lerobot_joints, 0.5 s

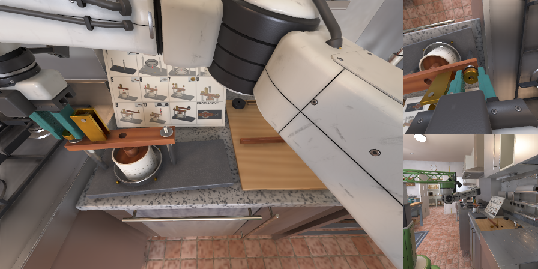R joints -5 99 -83 83 98 -97 -77, 794 397 183, 1 1 -100, 23 97 1, 29. Torso joints 357. Base. Head -14 48. Camera 519 176 408, 65 -16 -74, -24 -97 0
{"j1.pos": -5.3, "j2.pos": 99.5, "j3.pos": -83.0, "j4.pos": 83.4, "j5.pos": 98.3, "j6.pos": -97.4, "j7.pos": -77.1, "grip.pos": 31, "t1.pos": 356.8, "forward.pos": 0.0, "left.pos": 0.0, "turn_left.pos": 0.0, "pan.pos": -14.0, "tilt.pos": 47.9}

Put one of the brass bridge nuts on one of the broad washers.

{"j1.pos": -5.4, "j2.pos": 102.6, "j3.pos": -87.3, "j4.pos": 83.2, "j5.pos": 101.5, "j6.pos": -94.2, "j7.pos": -8.6, "grip.pos": 22, "t1.pos": 358.3, "forward.pos": 0.0, "left.pos": -0.1, "turn_left.pos": 0.0, "pan.pos": -14.1, "tilt.pos": 47.9}
